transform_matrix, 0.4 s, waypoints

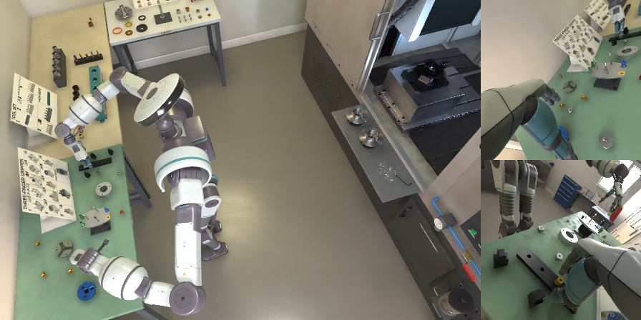R 579 -369 39, 1 0 -100, -25 97 0, 18, tips 22 31 153, 23 85 155, 9 55 93. L 542 328 195, 1 0 -100, -82 57 -1, 119, tips 21 14 152, 30 -130 154, 6 -130 154. Base. Camera -76 993 1805, -11 -52 -84, -96 28 -5
right matrix: -0.968 -0.252 0.007 0.579 -0.252 0.968 0.002 -0.369 -0.007 0.001 -1.000 0.039; gripper: 0.018; thumb: 0.022 0.031 0.153; index: 0.023 0.085 0.155; middle: 0.009 0.055 0.093
left matrix: -0.566 -0.825 0.008 0.542 -0.825 0.566 0.001 0.328 -0.005 -0.006 -1.000 0.195; gripper: 0.119; thumb: 0.021 0.014 0.152; index: 0.030 -0.130 0.154; middle: 0.006 -0.130 0.154
base: 0.000 0.000 0.000

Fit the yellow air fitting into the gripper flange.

right matrix: -0.968 -0.252 0.006 0.579 -0.252 0.968 0.002 -0.369 -0.007 0.000 -1.000 0.039; gripper: 0.010; thumb: 0.022 0.036 0.153; index: 0.024 0.077 0.155
